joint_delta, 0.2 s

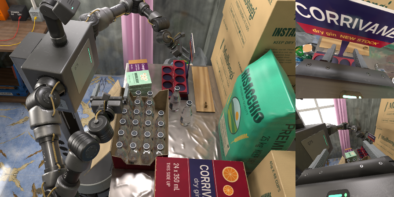R joints 44 55 -4 140 -44 37 -82, 328 -159 552, -11 99 -7, 99 12 11, 110. L joints 80 67 -90 112 -45 -44 -54, 611 439 257, 75 12 -65, 15 -99 -1, 54. Torso joints 803. Base. Camera 585 -768 1279, -11 62 -78, 98 20 1

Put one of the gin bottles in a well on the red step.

R499500499498499501498500 L501505506580474485518500 B500500500
